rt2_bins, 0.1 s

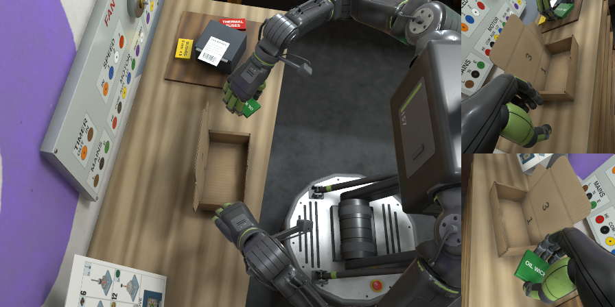R 431 -173 931, 2 -3 -100, 70 71 -1, 45, tips 16 16 124, 21 77 125, 4 77 125, -12 76 121, -28 73 109. L 442 154 939, 4 -5 -100, -52 85 -6, 34, tips 15 -22 124, 21 -71 125, 4 -72 125, -12 -72 121, -27 -74 109. Base. Camera 461 416 1973, 1 -39 -92, -100 -3 1

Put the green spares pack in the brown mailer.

0 127 140 124 127 126 152 174 128 128 128 128 128 128 128 128 128 128 128 128 128 128 128 128 128 128 128 128 128 163 128 128 128 128 128 128 128 128 128 128 128 128 128 128 128 128 128 128
